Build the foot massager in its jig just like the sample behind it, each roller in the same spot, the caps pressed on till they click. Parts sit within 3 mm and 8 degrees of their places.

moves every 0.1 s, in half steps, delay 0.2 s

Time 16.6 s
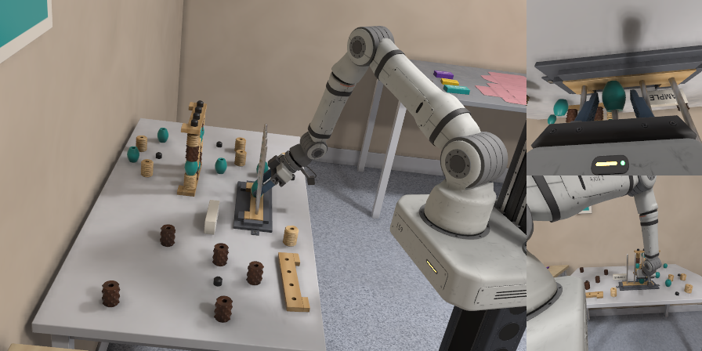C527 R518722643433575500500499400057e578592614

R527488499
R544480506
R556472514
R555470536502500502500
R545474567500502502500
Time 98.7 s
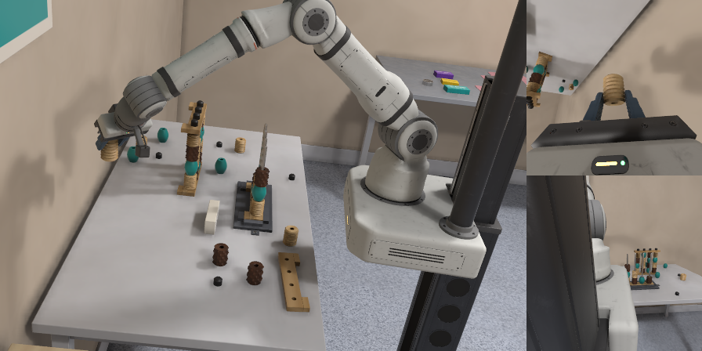C527 R424653553455574551425500434038e528565547

B498529516
B498529514
B498530511
B498530509
B498531509
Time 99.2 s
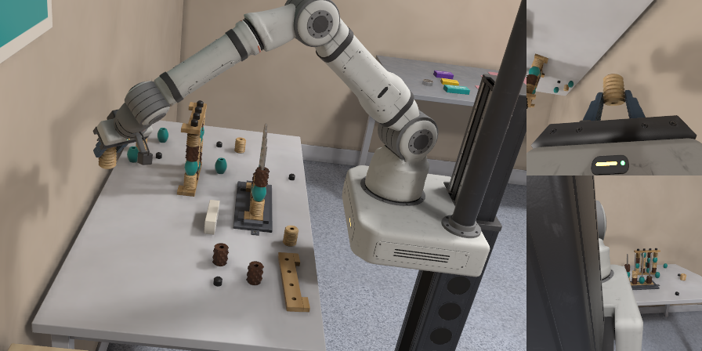C527 R425653544453574549428500431038e529565544

hold
B498531505
hold
hold
hold
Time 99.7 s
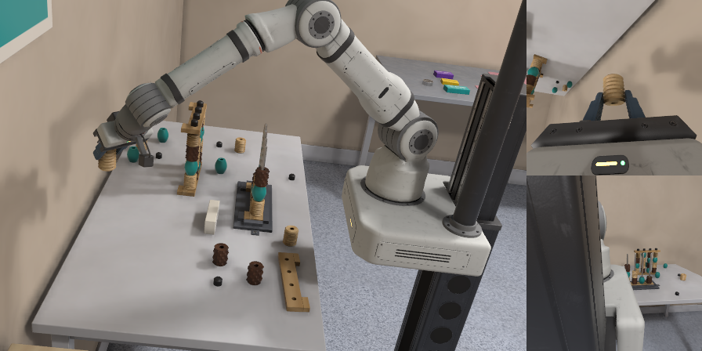C527 R426653542452574548429500430038e530565543

hold
B500500500
hold
hold
hold
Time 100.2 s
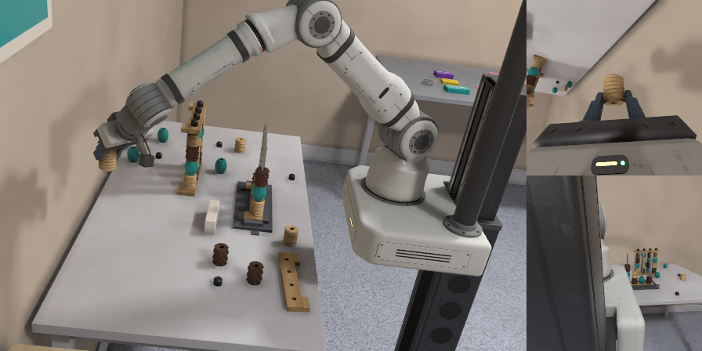C527 R426653543452574548429500430038e530565543

hold
hold
hold
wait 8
R514498515500502500500
R529498533500504500500
